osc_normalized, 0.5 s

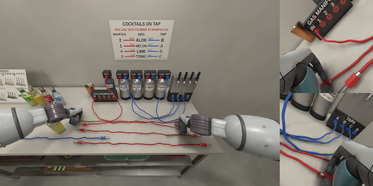R 560 -287 3, -1 0 -100, 97 -25 -2, 2, tips 24 41 133, 27 71 136, 9 55 89. L 626 472 5, -2 24 -97, -100 0 2, 2, tips 24 -40 133, 27 -71 136, 9 -55 87. Base. Head 0 38. Camera 196 0 607, 79 0 -61, 0 -100 0

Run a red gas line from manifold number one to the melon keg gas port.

[0.011, 0.138, 0.422, 0.003, 0.011, 0.045, 1.00, 0.000, 0.024, -0.009, 0.001, -0.020, -0.011, 0.000, 0.000, -0.008, -0.095, -0.095, 0.334, 0.000, 0.006, -0.045, 1.00, -0.001, -0.008, -0.005, 0.005, 0.023, -0.018, 0.000, 0.000, -0.010, 0.000, 0.000, 0.000, 0.000, 0.000]
